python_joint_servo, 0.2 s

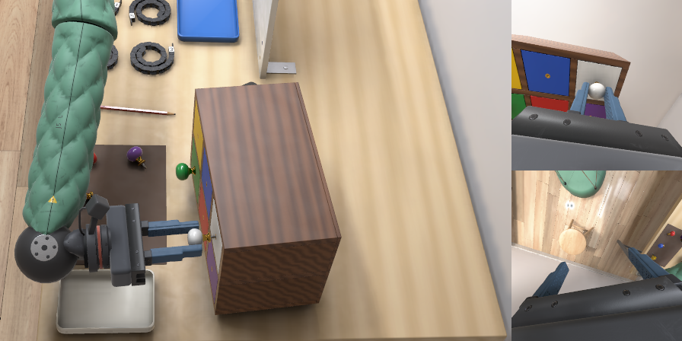R joints 107 27 -85 122 -71 93 -84, 541 48 399, 0 0 -100, 0 100 0, 110. L joints 83 39 -107 80 3 -103 -70, 984 461 165, 47 88 0, 88 -47 -5, 29. Torso joints 678. Camera 1497 42 1222, -42 43 -80, 61 79 10
right.servo_j([1.871, 0.467, -1.481, 2.128, -1.233, 1.618, -1.462])
right.gripper.move(0.110)
left.servo_j([1.450, 0.686, -1.869, 1.397, 0.053, -1.797, -1.220])
left.gripper.move(0.029)
torso.move(0.678)

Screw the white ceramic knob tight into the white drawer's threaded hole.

right.servo_j([1.872, 0.467, -1.480, 2.127, -1.232, 1.619, -1.462])
left.servo_j([1.525, 0.666, -1.993, 1.398, 0.140, -1.788, -1.661])
left.gripper.move(0.026)
